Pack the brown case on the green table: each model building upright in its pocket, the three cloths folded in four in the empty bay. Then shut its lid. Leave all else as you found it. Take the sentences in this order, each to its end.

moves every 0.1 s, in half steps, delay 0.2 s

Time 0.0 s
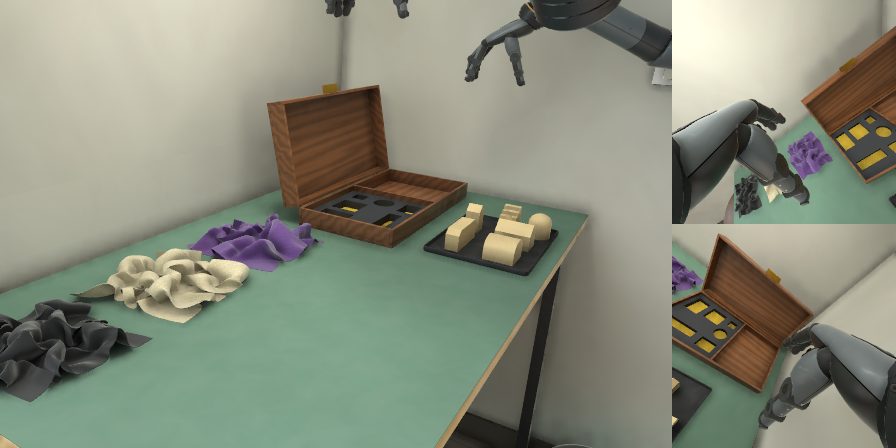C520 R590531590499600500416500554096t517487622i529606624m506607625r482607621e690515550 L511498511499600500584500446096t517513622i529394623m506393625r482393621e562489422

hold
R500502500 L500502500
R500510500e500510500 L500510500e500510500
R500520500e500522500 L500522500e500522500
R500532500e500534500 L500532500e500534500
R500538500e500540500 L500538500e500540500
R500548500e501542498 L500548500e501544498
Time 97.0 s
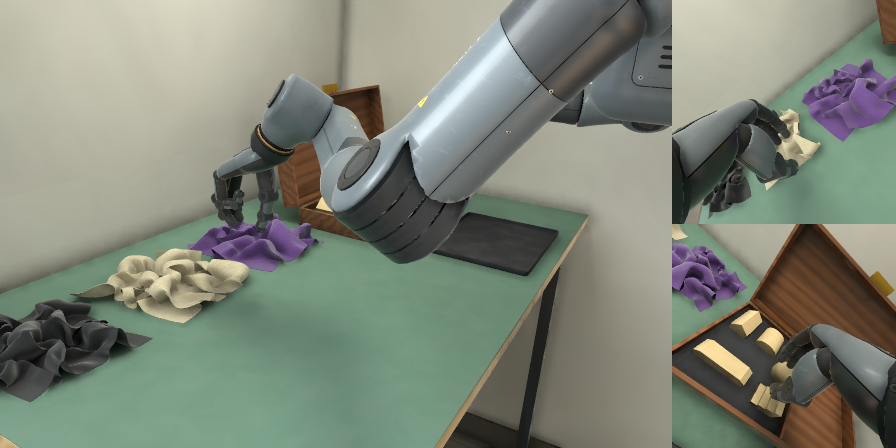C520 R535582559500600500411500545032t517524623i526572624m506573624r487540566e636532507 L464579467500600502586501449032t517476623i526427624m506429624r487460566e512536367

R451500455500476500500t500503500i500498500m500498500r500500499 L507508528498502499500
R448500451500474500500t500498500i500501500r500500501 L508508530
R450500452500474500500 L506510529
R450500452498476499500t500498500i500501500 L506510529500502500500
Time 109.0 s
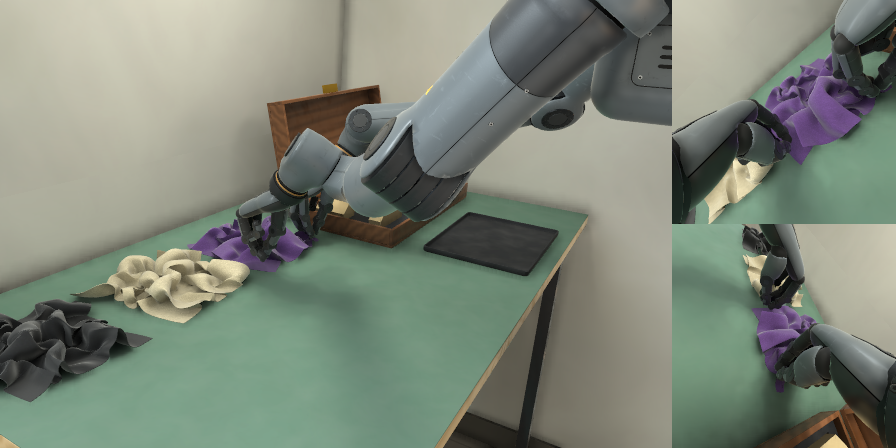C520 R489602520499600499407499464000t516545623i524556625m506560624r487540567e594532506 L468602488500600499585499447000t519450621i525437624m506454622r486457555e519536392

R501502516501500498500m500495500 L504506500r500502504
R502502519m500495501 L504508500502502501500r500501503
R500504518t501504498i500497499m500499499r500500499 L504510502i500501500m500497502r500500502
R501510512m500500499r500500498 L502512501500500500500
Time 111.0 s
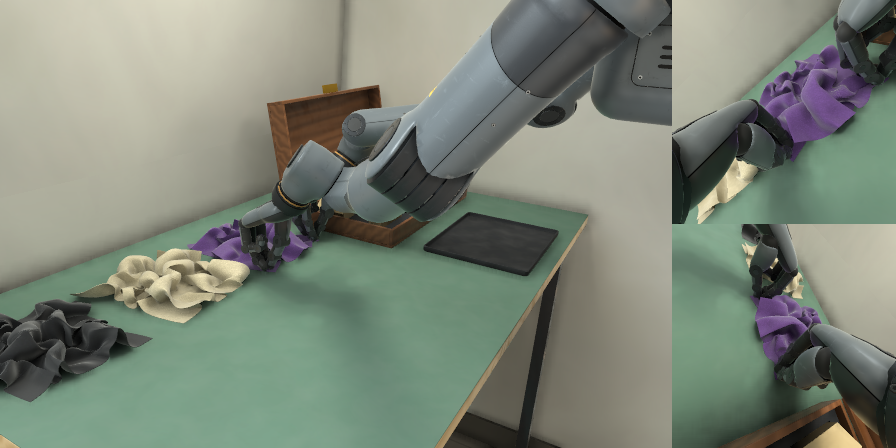C520 R489607525499600500407499464000t515547622i524553625m506553623r487542557e590531506 L469607488500600500585500447000t517457622i524447624m506451624r487460562e520536393

R500504500 L500504500t501489496i500505498m500507497
R500506500 L500506500t503479491i499510496m500512494r500499499
Lt503477489i499512495m500512493r500499498
hold
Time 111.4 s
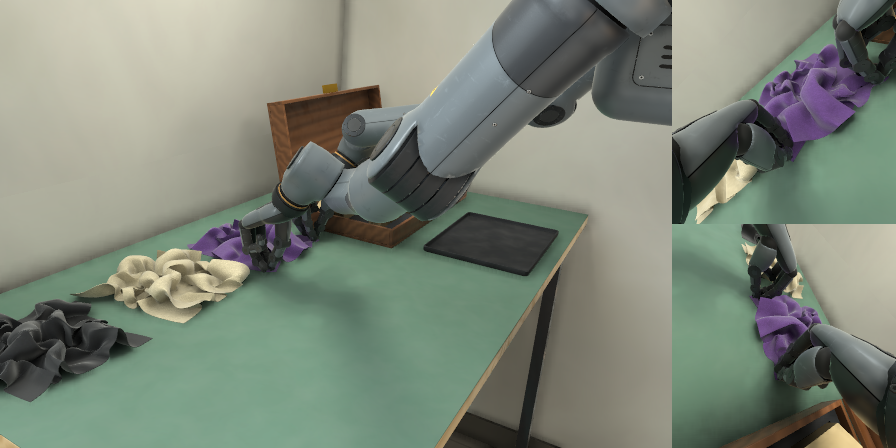C520 R489607525499600500407499464000t515547622i524552625m506553623r486543556e590531506 L469608488500600500585500447000t517457621i524447623m506452624r487459560e520536393

Lt503479490r500499498
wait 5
R503506499 L501506498
R505506498 L504506495
R509506495 L509506491
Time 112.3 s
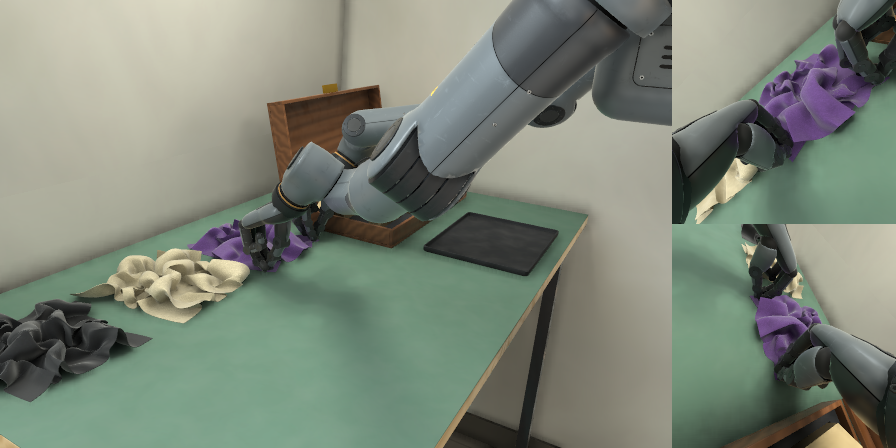C520 R489607525499600500407499464000t515547622i524552625m506553623r486543557e589531505 L469608488500600500585500447000t517455621i524447624m506453623r486457557e520536393

R514506493 L512506488
R520506490 L515506483
R523506489 L516506479
R524506487 L517506477
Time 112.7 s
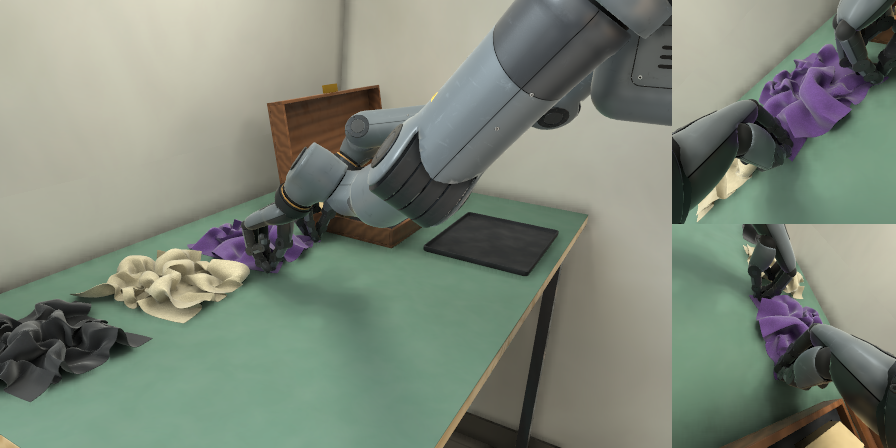C520 R491607524499600500407499464000t515547622i524552625m506553623r486543557e592531506 L471608487500600500585500447000t517455621i524446624m506453623r486457557e521537391

R525508490 L519506478
R525508490 L519506478
R526508488499500497500 L517508477
R527508486 L517506477
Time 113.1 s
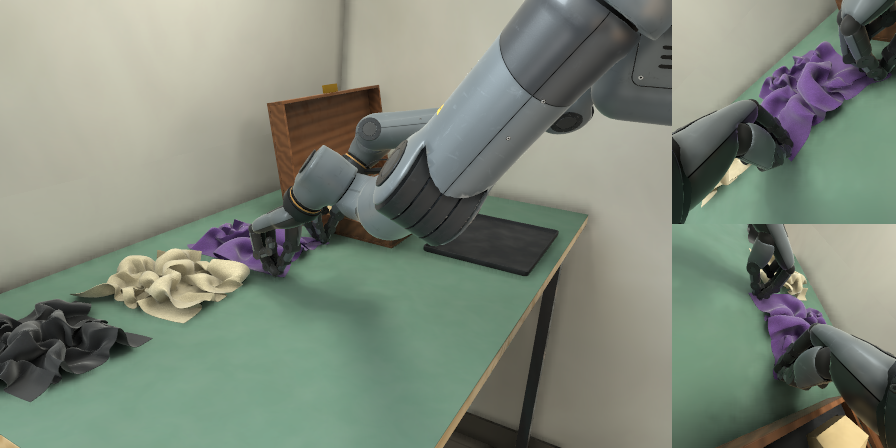C520 R495607522499600500407499465000t515547622i524552625m506553623r486543557e598533506 L475608483500600500584501446000t517455621i524446624m506453623r486457557e522540386

R527508486 L516508475
R524508487 L515508474
R524506487 L513508473
R525508485 L513508473
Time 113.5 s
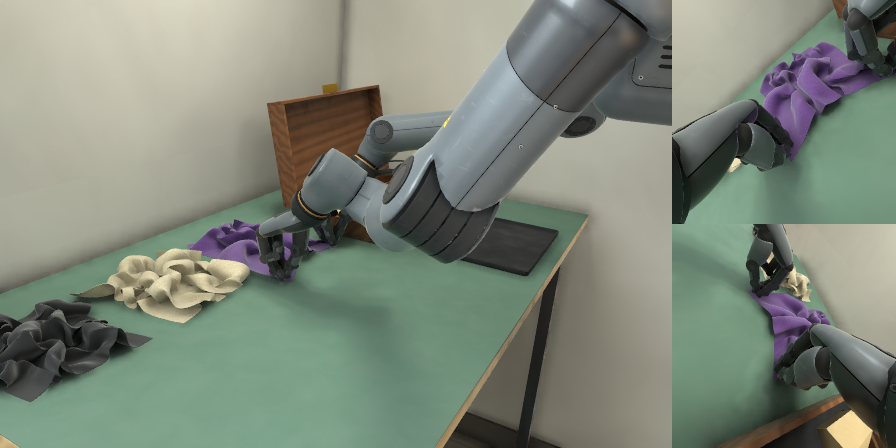C520 R500606519499600500406499465000t515547622i524552625m506553623r486543557e603535506 L478608479499600501584501446000t517455621i524446624m506453623r486457557e523542380

R525508485 L513508473
R525506485 L513508473
R525508485 L511508472
R524508487 L512508470
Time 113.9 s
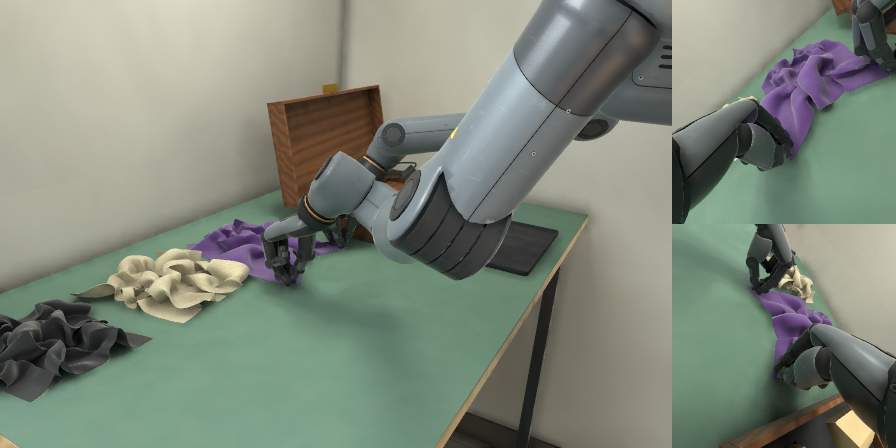C520 R504606517499600500406499465000t515547622i524552625m506553623r486543557e609536506 L481608474499600501584501446000t517455621i524446624m506453623r486457557e524544375

R524506487 L510508469
R522506486 L508508473
R519508487 L508508477
R515506492 L507508481
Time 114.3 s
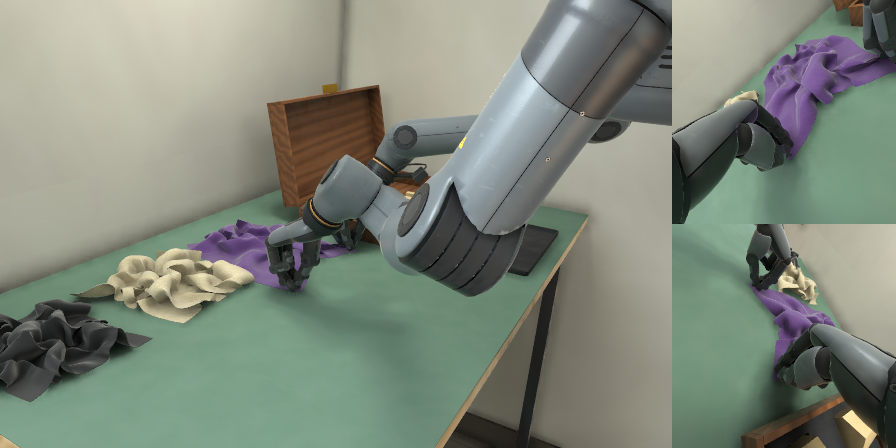C520 R509606514499600500406499465000t515547622i524552625m506553623r486543557e614537505 L483608469499600501584501446000t517455621i524446624m506453623r486457557e526545369

R512506493 L505508485
R509508495 L503508488
hold
hold
